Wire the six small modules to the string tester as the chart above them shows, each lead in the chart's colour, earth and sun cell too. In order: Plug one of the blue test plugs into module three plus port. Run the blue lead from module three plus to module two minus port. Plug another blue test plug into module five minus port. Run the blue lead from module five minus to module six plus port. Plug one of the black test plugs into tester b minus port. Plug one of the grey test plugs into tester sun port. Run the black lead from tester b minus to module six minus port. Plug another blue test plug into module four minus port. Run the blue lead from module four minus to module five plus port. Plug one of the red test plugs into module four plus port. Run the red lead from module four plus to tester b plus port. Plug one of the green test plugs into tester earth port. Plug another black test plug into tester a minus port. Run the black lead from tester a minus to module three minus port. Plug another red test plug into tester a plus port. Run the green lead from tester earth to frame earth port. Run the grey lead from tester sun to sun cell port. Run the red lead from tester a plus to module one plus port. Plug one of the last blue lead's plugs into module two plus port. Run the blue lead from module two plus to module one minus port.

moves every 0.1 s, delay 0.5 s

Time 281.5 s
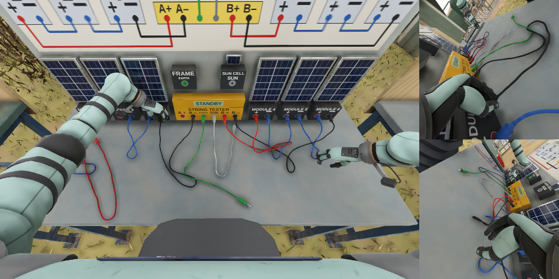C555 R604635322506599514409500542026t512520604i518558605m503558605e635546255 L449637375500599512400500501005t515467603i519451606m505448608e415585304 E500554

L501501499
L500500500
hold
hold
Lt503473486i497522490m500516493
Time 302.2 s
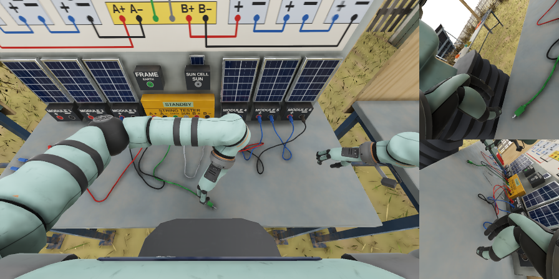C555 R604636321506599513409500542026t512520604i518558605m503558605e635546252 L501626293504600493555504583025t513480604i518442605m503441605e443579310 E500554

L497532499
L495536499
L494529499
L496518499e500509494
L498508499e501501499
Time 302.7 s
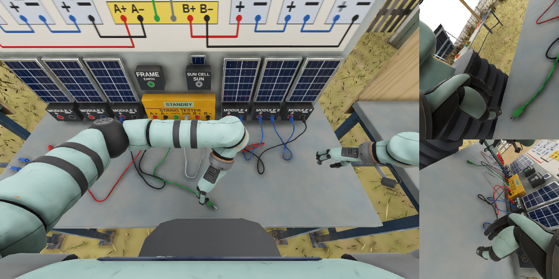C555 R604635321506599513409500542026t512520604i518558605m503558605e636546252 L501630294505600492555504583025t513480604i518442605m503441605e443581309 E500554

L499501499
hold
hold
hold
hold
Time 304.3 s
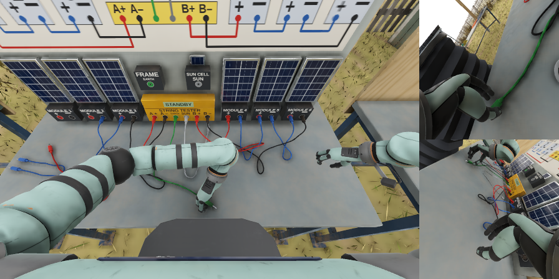C555 R604636321506599513409500542026t512520604i518558605m503558605e636546253 L499652294508599490557503582025t513480604i518442605m503441605e443597299 E500554

Lt500496500i500505500m500504500
Li500505500m500504500
Li500505500m500504500
Lt500497500i500505500m500504500
Lt500497500i500505500m500504500
Lt500497500i500505500m500505500
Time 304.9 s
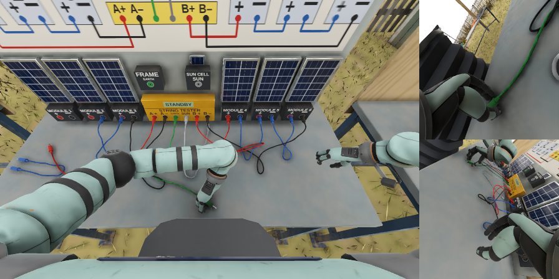C555 R604636321506599513409500542026t512520604i518558605m503558605e636546253 L499654294508599491557503582024t513479604i518443605m503442605e443598298 E500554

Lt500496500i500506500m500505500
Lt500501500i500501499m500505500
Lt500496499i500504498m500500499
Lt501488497i499508497m500502499
Lt502481494i499512496m500503498
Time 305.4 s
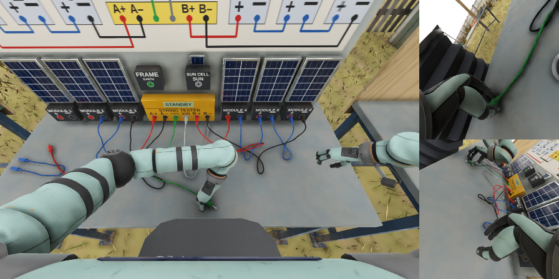C555 R604635321506599513409500542026t512520604i518558605m503558605e636546253 L499654294508599491557503582012t513475604i518450606m503449605e443598298 E500554

L499500499t502481493i499512495m500505498
Lt502481493i499514494m500506497
L499499499
L499495499
L499489499500499500500
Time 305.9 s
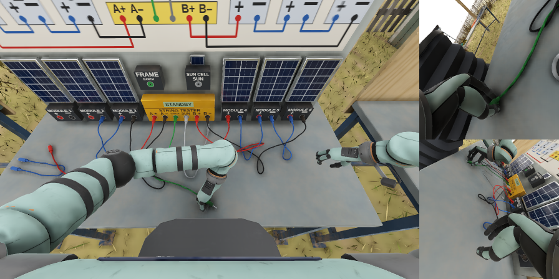C555 R604636321506599513409500542026t512520604i518558605m503558605e636546253 L499654294508599491557503582009t513474604i518452605m503451605e443598298 E500554

L498479500500494499500
L496471501501487499500
L492467505502480499500
L489467509502476499500e470490504
L484467515502474499500
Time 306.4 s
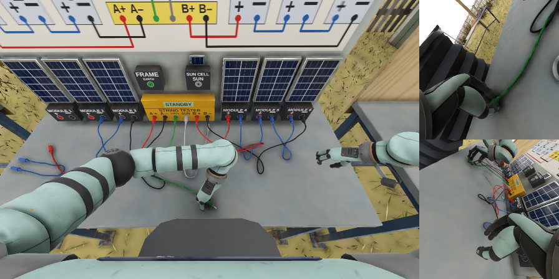C555 R604635321506599513409500542026t512520604i518558605m503558605e636546253 L499653294508599491556503583008t512473604i519453605m503452605e443597298 E500554

L480467519502474499500
L478468523502474499500
L476470526503475500500
L475472527502476500500
L475473528502477500500
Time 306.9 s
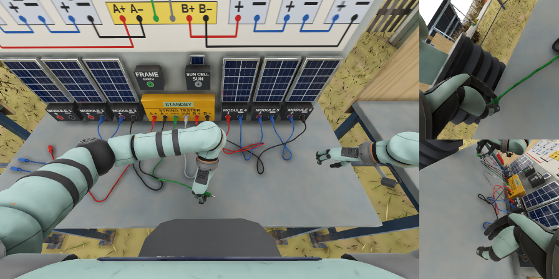C555 R604635321506599513409500542026t512520604i518558605m503558605e636546253 L496637297512599497527499596008t512473604i519453605m503451605e432591302 E500554

L474475529502478501500
L474476530502478501500e478485494
L474477531502478501500
L474478531502478501500
L475479531503479502500t503487496i498510497m501504499
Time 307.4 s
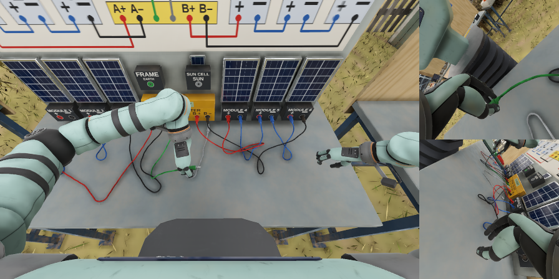C555 R604635321506599513409500542026t512520604i518558605m503558605e636546252 L483621312512599508479495598008t512473604i519453605m503451605e412581302 E500554

L475480532503479502500
L475481534502477502500
L476482534502476502500i499511496
L478483534502476502500t501484495i499512495m500504498
L479484535502475503500t501482494i499513495m500505498
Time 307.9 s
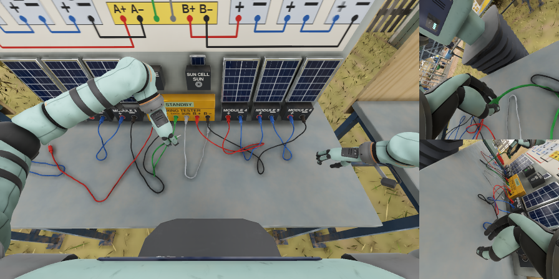C555 R604636321506599513409500542026t512520604i518558605m503558605e636546252 L469608329505599516440490580008t512473604i519453605m503452605e400572299 E500554

L482486534502474503500t502481493i499514494
L486489531502473503500
L491493528501475503500t502481493i500514494
L495496524501479503500
L498498516501487502500
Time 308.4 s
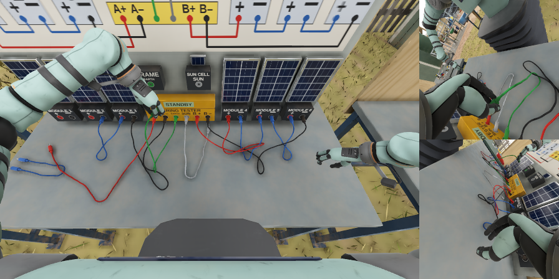C555 R604636321506599513409500542026t512520604i518558605m503558605e636546252 L456599349493598518412485545008t513473604i517452606m503452605e395564298 E500554

L500498509
L500499504
L499499500
hold
hold
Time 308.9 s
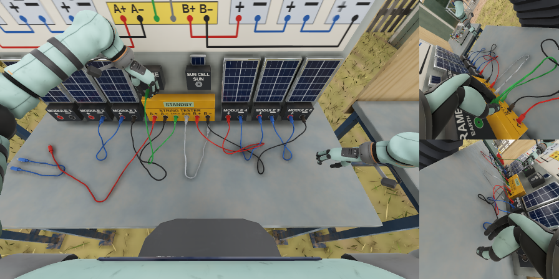C555 R604636321506599513409500542026t512520604i518558605m503558605e636546252 L450595364481597513402480504008t513473604i516452606m503452605e398558302 E500554

hold
hold
L500499499
hold
Lt501481493
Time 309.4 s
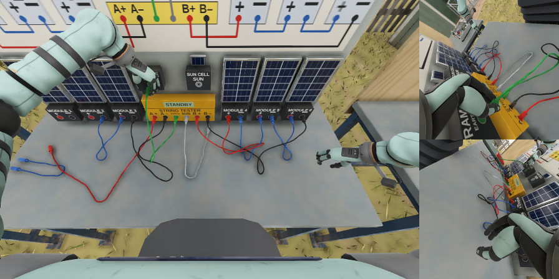C555 R604636321506599513409500542026t512520604i518558605m503558605e636546252 L450595367480597513402480501008t513473604i517452606m503452605e399558303 E500554

hold
hold
L500498499497501500500
L500498500495502500500
L500498501497502500500
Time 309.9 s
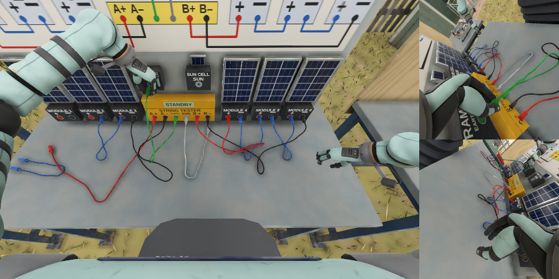C555 R604636321506599513409500542026t512520604i518558605m503558605e636546252 L450595367480597513402480501008t513473604i517452606m503452605e400558303 E500554

L500499501
L500498501
L499498501
L499498501
L499499502
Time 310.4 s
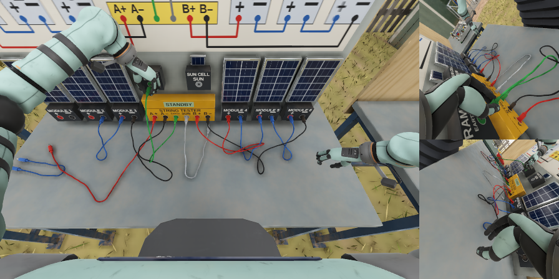C555 R604636321506599513409500542026t512520604i518558605m503558605e636546252 L451595367480598509402480504008t513473604i517452606m503452605e401557304 E500554

L499499503
L499498502
L499498501t500481493
hold
hold
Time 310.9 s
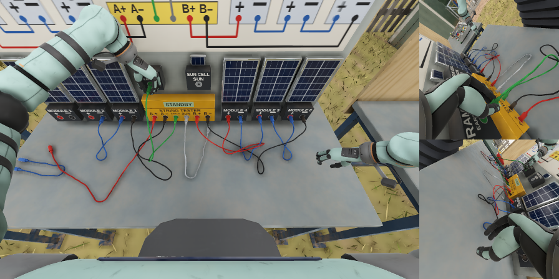C555 R604636321506599513409500542026t512520604i518558605m503558605e636546252 L451595369480598509402480504008t513473604i517452606m503452605e403557305 E500554

L499499500
L499499501
L499499502
L499499503
hold
hold
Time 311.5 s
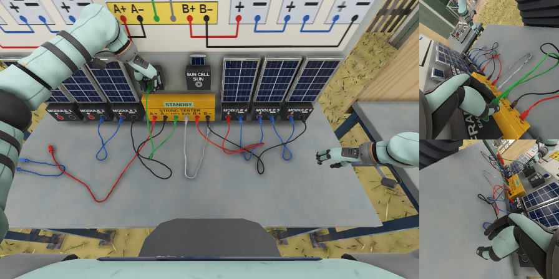C555 R604636321506599513409500542026t512520604i518558605m503558605e636546252 L451595370480598509402480504008t512473604i517452606m503452605e404557306 E500554

hold
hold
L499499501t500490497i500507498m500502499
Lt501500500i500501500m500501500
L500499502t500501500i500499500m500499500
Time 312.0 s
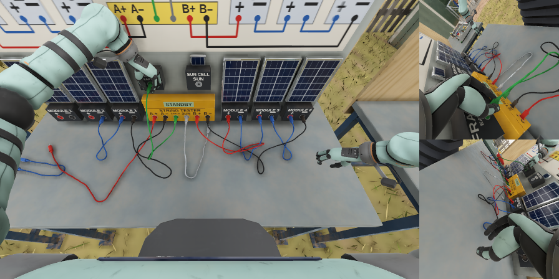C555 R604636321506599513409500542026t512520604i518558605m503558605e636546253 L450595371480598509402480504008t513473604i517452606m503452605e405557307 E500554

L499499501t499502500i500499500m500498500
L497500497502498500500t499502500i500498500m500497500
L497501492504496500500t499502500i500497500m500497500
L497500492503497500500t500503500i500493499m500495500
R499498498 Lt500501500i500495499
hold
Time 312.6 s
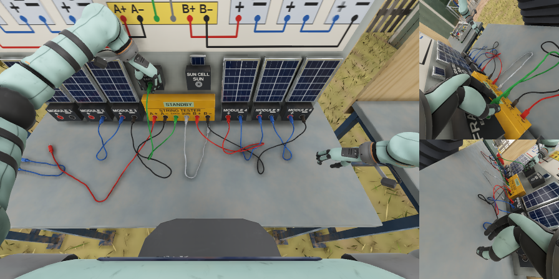C555 R604636321506599513409500542026t512520604i518558605m503558605e636546253 L451595372480598509402480504011t514475605i517451606m503452605e406557307 E500554

Lt500499500i501500500
Lt500496500i501503500m500503500
Lt500494500i501505500m500505500
Lt500494500i500506500m500505500
Lt500495500i500506500m500506500
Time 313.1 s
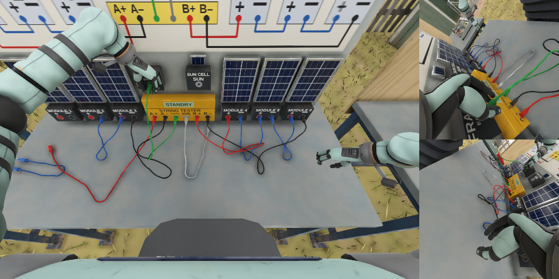C555 R604635321506599513409500542026t512520604i518558605m503558605e636546252 L450595370479597512402479499019t513478605i517445606m503446605e402558304 E500554

Lt500500499i500506500m500501500
Lt500500499i500506499
Lt501490497i499505498m501505498
Lt503474490i499513493m501510495
Lt504468485i498517491m501512494
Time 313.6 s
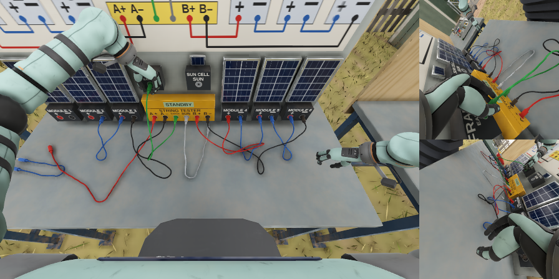C555 R604636321506599513409500542026t512520604i518558605m503558605e636546252 L450596370479597512402479499011t513473605i518449606m503449606e402558304 E500554

Li498518491
L499498499t504470485
L499498501t504469485i496518491
L498498503t504469484i497519490m500513494
L497498506t505465481i497522488m500514493
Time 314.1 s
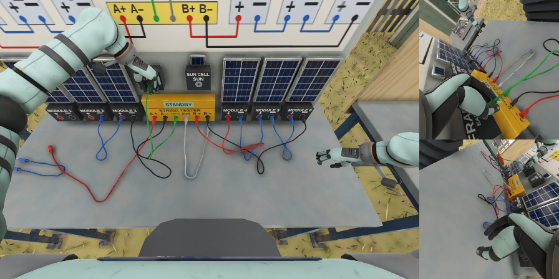C555 R604636321506599513409500542026t512520604i518558605m503558605e636546252 L450596370479597512402479499007t513472604i518453605m504450606e402558304 E500554

L497499507t505462477i496524486m500516492
L496499508i497525486
L496498509
L495498510
L494499511
